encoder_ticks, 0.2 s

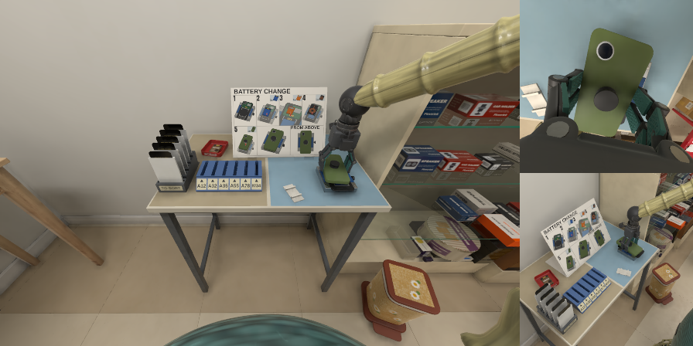R joints 160 35 10 116 -45 -56 41, 635 -351 69, 1 0 -100, -24 -97 0, 79. Torso joints 457. Base. Camera 135 -12 467, 77 -10 -63, -12 -99 0
3866,2445,2161,3365,1531,1416,2518,79,457,0,0,2048

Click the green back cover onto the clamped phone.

3870,2466,2155,3371,1508,1404,2454,65,457,0,0,2048
